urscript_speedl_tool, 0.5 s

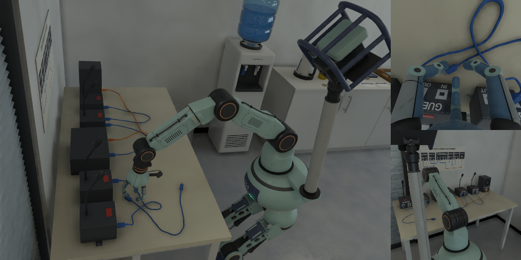R -112 1031 1038, -12 99 4, -19 2 -98, 34, tips 0 -25 146, 22 13 146, -21 12 146. Base. Camera 1821, 8 54 84, 99 -14 0

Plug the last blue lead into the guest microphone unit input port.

speedl(in_tool([-0.029, 0.006, 0.042, 0.04, 0.02, 0.37]), a=5)
rq_move(229)
set_thumb([0.000, 0.009, -0.001])
set_index([-0.008, -0.004, 0.001])
set_middle([0.009, -0.004, 0.001])
set_base([0.000, 0.000, 0.000])
